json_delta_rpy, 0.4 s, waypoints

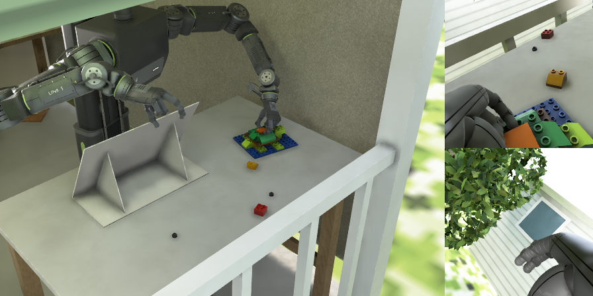R 469 -341 414, 48 13 -87, 84 22 50, 69, tips 13 -1 104, 20 80 105, 5 80 105, -8 34 55, -18 33 50. L 438 261 52, -22 -37 -90, -86 52 0, 19, tips 15 -17 91, 14 -59 91, 5 -38 53, -8 -36 47, -18 -35 43. Base. Camera 1177 -1262 1077, -43 72 -55, 86 51 0

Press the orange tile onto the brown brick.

{"right": {"position": {"x": -0.7, "y": -0.2, "z": 0.2}, "rotation": {"roll": 0.0, "pitch": -0.1, "yaw": 0.0}, "thumb": {"thumb_x": -0.1, "thumb_y": 0.0, "thumb_z": 0.0}, "middle": {"middle_x": 0.0, "middle_y": 0.2, "middle_z": 0.1}, "ring": {"ring_x": 0.0, "ring_y": -0.1, "ring_z": 0.0}, "little": {"little_x": 0.2, "little_y": 0.0, "little_z": 0.1}}, "left": {"position": {"x": -0.4, "y": 0.0, "z": 13.2}, "rotation": {"roll": 1.1, "pitch": -0.8, "yaw": 0.2}, "grip": 0.29, "thumb": {"thumb_x": -0.5, "thumb_y": 2.3, "thumb_z": 0.0}, "index": {"index_x": -1.0, "index_y": -3.5, "index_z": 0.0}, "middle": {"middle_x": 0.0, "middle_y": 1.0, "middle_z": 5.0}, "ring": {"ring_x": 0.0, "ring_y": 1.0, "ring_z": 3.1}, "little": {"little_x": 0.5, "little_y": 2.0, "little_z": 3.6}}, "base": {"forward": -0.1, "left": 0.1, "turn_left": 0.0}}
